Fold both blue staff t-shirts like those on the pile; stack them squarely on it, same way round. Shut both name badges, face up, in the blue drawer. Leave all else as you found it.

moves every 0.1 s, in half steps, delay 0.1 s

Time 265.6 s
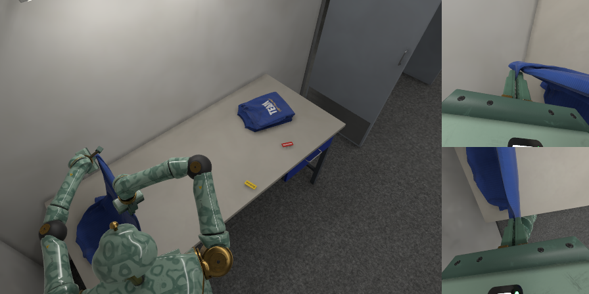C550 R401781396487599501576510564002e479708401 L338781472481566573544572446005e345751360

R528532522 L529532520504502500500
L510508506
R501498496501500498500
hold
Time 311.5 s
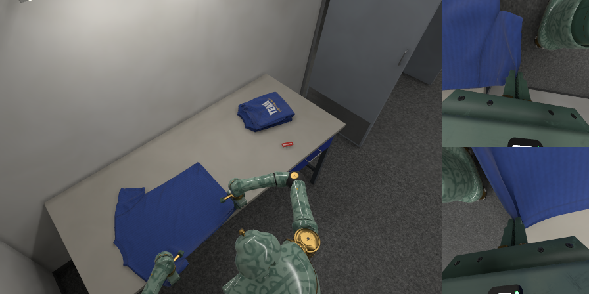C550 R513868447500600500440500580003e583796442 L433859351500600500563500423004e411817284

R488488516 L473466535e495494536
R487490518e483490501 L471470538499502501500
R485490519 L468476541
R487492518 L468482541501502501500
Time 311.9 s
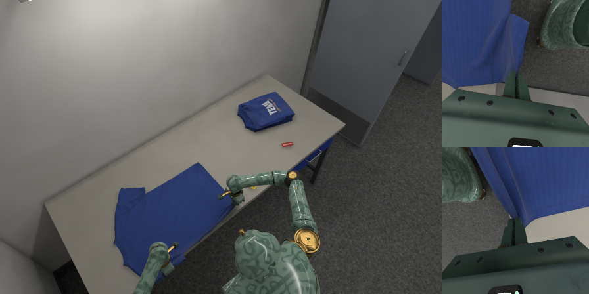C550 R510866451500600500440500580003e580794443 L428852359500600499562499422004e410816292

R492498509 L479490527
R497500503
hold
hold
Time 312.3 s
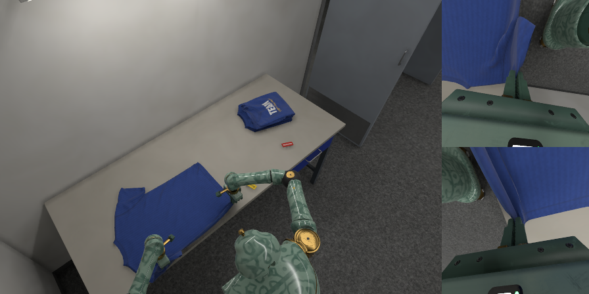C550 R509865453500600500440500580003e579794443 L424851363500600500562500421004e410815295

hold
hold
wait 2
R503498497 B501500500
R504498496 B503500500
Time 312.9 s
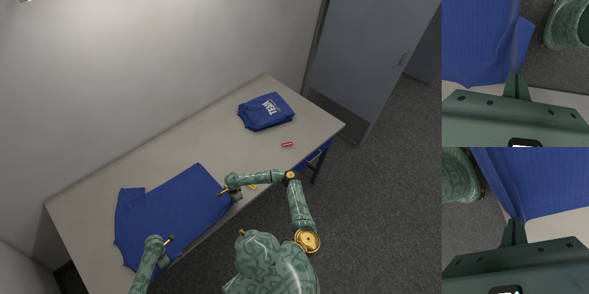C550 R509865453500600500440500580003e579794443 L424851363500600500562500421004e410815295

R505500494 B504500500
R507500490 B506500500
R509498487 B507500500
R511498488 B508500500
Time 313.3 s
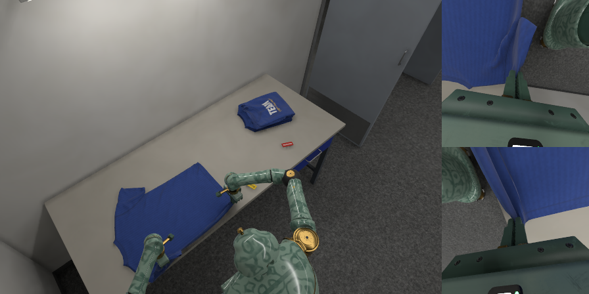C550 R509865453500600500440500580003e579794445 L422851365500600500562500421004e408815297

R512500484 B509500500
R513500482 B511500500
R515498481 B512500500
R515498481 B512500500
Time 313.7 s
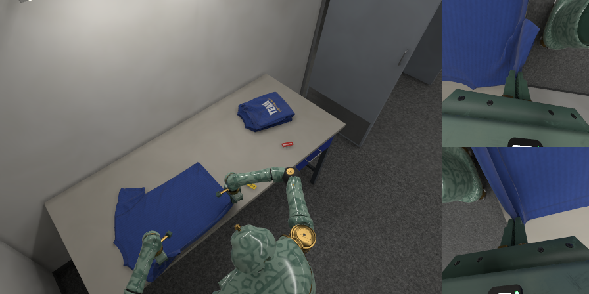C550 R509865453500600500440500580003e580794448 L420851369500600500562500421004e406815301

R517498478 B513500500
R519498476 B514500500
R519500476 B515500500
R519500476 B516500500
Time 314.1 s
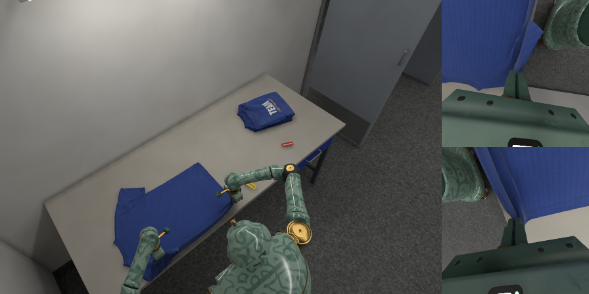C550 R509865452500600500440500580003e580793453 L416851374500600500562500421004e402815305

R520498475 B516500500
R520500472 B516500501
R521500471 B517500501
R520498472 B517500500
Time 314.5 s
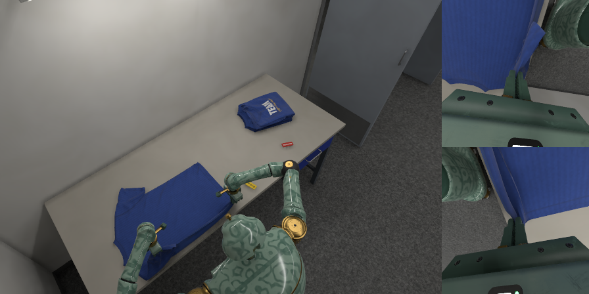C550 R509865452500600500440500580003e579793458 L412851379500600500562500421004e398815311

R521498474 B517500500
R521500474 B517500500
R521500474 B517500500
R520500475 B516500500
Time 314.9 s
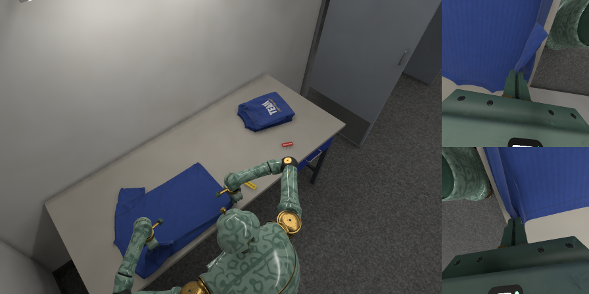C550 R509865453500600500440500580003e578793463 L407851385500600500562500421004e393815317

R519498474 B515500500
R519498474 B515500500
R519498476 B515500500
R516500479 B514500500
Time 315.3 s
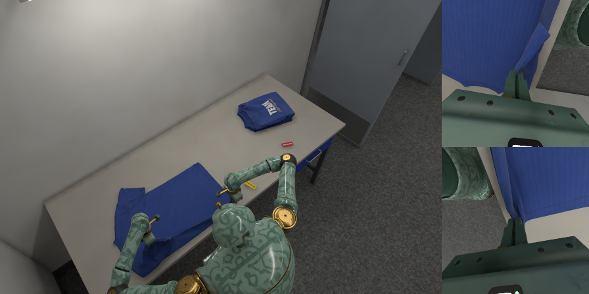C550 R509865453500600500440500580003e577793468 L403851390500600500562500421004e389815322

R516500479 B512500500
R516498479 B511500500
R513498482 B511500500
R511498485 B510500500
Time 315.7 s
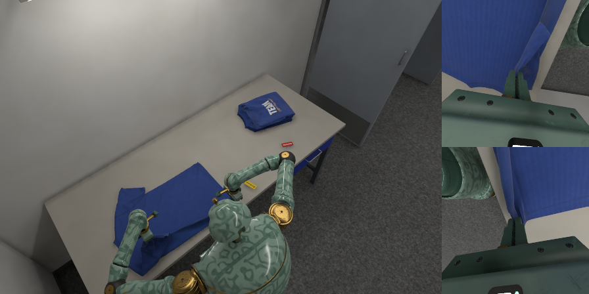C550 R509865453500600500440500580003e576793472 L400851394500600500562500421004e386815326

R509500487 B508500500
R509498487 L501498499 B507500500
R508498488 B506500500
R505500494 B505500500
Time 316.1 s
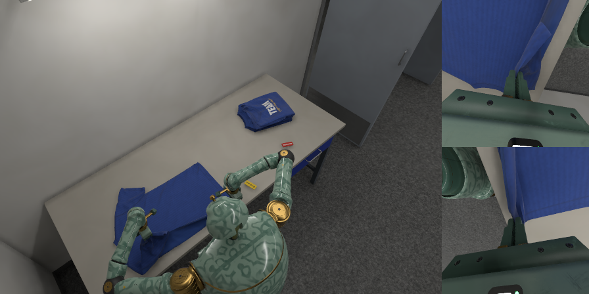C550 R508865453500600500440500580003e576793474 L398851397500600500562500421004e384815329

R504500496
B501500500
R503498497
hold
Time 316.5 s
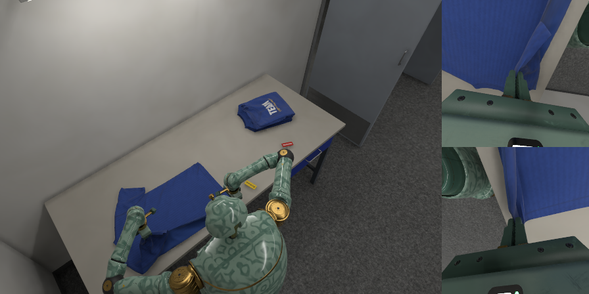C550 R508865453500600500440500580003e575793474 L398851398500600500562500421004e384815329

hold
hold
hold
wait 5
R495500509499500499500 L491508513499500499500
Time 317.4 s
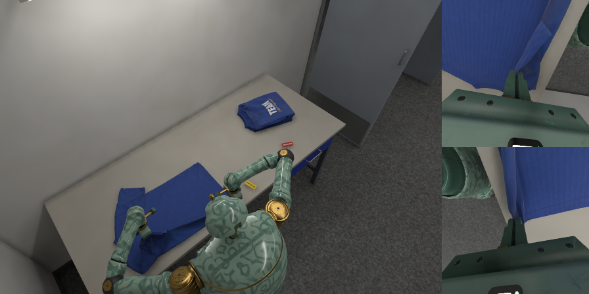C550 R508865453500600499440500580003e576793474 L398851398500600500562500421004e384815329

R488502516497500497500 L481516524497500497500
R484504521496500496500 L477522528496500496500
R485504519496500496500 L477522528496500496500
R487504518496500496500 L480522525496500496500
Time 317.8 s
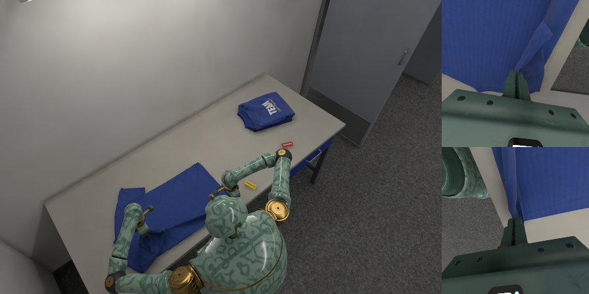C550 R505866457503600496440504580003e572793475 L393855403503600497562496421004e385818335

R488506516496500496500 L483524522494500497500
R488508516496500496500 L484526521496500499500
R489510515496500496500 L484528521497500497500
R491512513496500496500 L485528519496500496500
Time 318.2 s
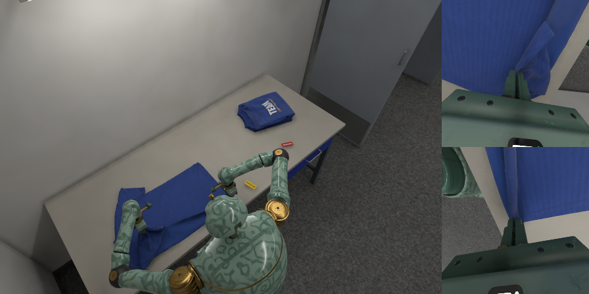C550 R503868460506600493440509579003e569794476 L389861408506600493561491422004e387821341

R491514513497500497500 L487530518496500496500
R491516513497500497500 L488532516497500497500
R491516510496500496500 L489530515497500497500
L493520507
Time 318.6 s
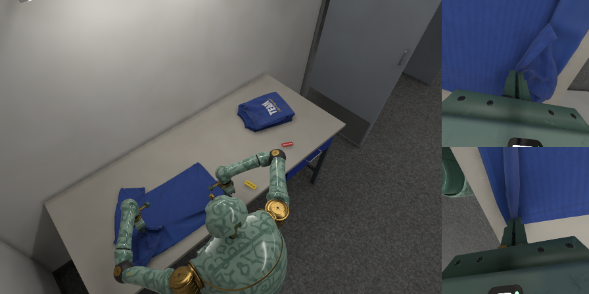C550 R501871463508599490440513579003e565796477 L387868412509599489561486422004e390824346

R499502501 Le506512505
hold
hold
hold
